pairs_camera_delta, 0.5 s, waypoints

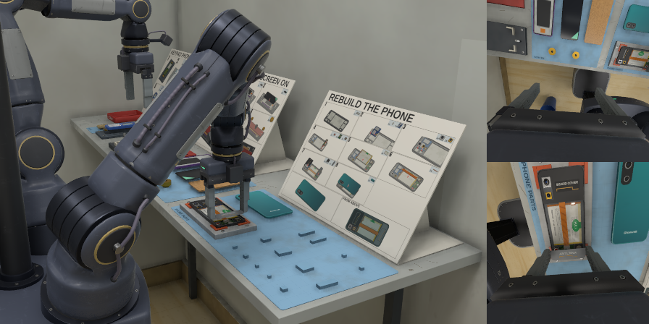R -35 105 1194, 0 95 30, 88 -15 45, 70. L -268 -162 1381, 0 95 31, 53 26 -80, 110. Base. Camera 515, 0 -95 -31

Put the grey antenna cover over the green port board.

R: position x=+1 y=+7 z=+2 rotation rx=+0.2 ry=+0.0 rz=+0.1 grip=-6 | L: position x=+0 y=+0 z=+0 | base forward=+0 left=+0 turn_left=+0.0
